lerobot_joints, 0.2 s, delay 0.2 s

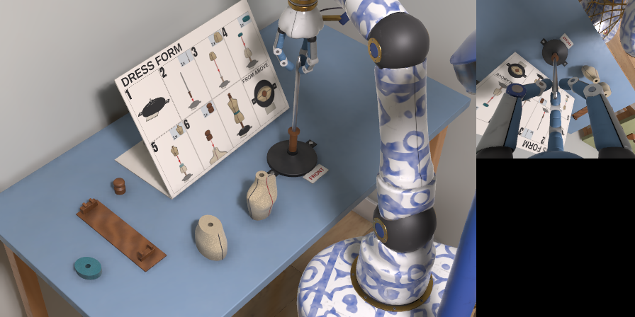R joints 44 12 -2 88 0 81 -128, 362 -303 282, 0 1 -100, 12 99 1, 14, tips 0 -15 146, 13 7 146, -14 7 147. Torso joints 468. Base. Camera 7 972 1288, 26 -67 -70, -93 -36 0
{"j1.pos": 43.8, "j2.pos": 11.8, "j3.pos": -1.6, "j4.pos": 87.6, "j5.pos": 0.5, "j6.pos": 81.0, "j7.pos": -128.4, "grip.pos": 10, "thumb_x.pos": 0.0, "thumb_y.pos": -14.9, "thumb_z.pos": 146.1, "index_x.pos": 13.1, "index_y.pos": 7.2, "index_z.pos": 146.0, "middle_x.pos": -13.7, "middle_y.pos": 7.4, "middle_z.pos": 146.9, "t1.pos": 468.3, "forward.pos": 0.0, "left.pos": 0.0, "turn_left.pos": 0.0}

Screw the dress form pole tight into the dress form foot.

{"j1.pos": 47.0, "j2.pos": 11.9, "j3.pos": 2.3, "j4.pos": 87.6, "j5.pos": -0.4, "j6.pos": 81.0, "j7.pos": -168.8, "grip.pos": 10, "thumb_x.pos": 0.0, "thumb_y.pos": -14.4, "thumb_z.pos": 145.9, "index_x.pos": 13.2, "index_y.pos": 7.3, "index_z.pos": 145.9, "middle_x.pos": -13.6, "middle_y.pos": 7.3, "middle_z.pos": 147.0, "t1.pos": 468.3, "forward.pos": -0.2, "left.pos": 0.0, "turn_left.pos": 0.0}
